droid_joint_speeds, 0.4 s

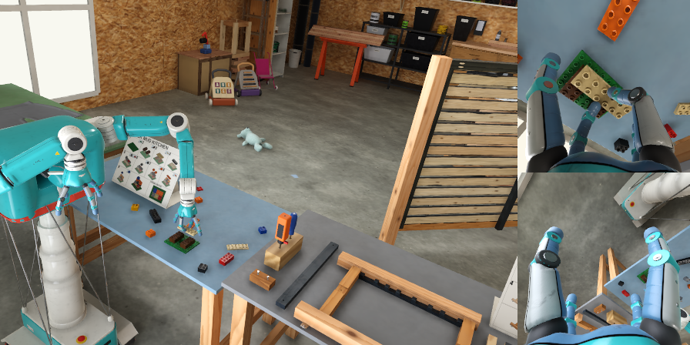R joints 96 45 -51 87 102 -115 -23, 458 -156 422, 0 0 -100, 0 100 0, 126, tips 0 -73 123, 72 0 123, 0 72 123, -72 0 123. L joints 90 61 -117 95 -81 49 135, 471 337 69, 1 1 -100, 1 100 1, 18, tips 0 16 123, 75 0 122, 0 -15 124, -75 0 122. Torso joints 432. Base. Camera 1451 -791 1129, -44 77 -45, 84 54 10

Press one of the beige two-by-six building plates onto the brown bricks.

[0.00, 0.00, 0.00, 0.00, 0.00, 0.00, 0.00, 0.00, 0.000, 0.000, 0.000, 0.000, 0.000, 0.000, 0.000, 0.000, 0.000, 0.000, 0.000, 0.000, -0.05, -0.11, 0.01, -0.05, -0.04, -0.04, 0.08, 0.98, 0.000, 0.000, 0.000, 0.000, 0.000, 0.000, 0.000, 0.000, 0.000, 0.000, 0.000, 0.000, 0.000, 0.000, 0.000, 0.000]
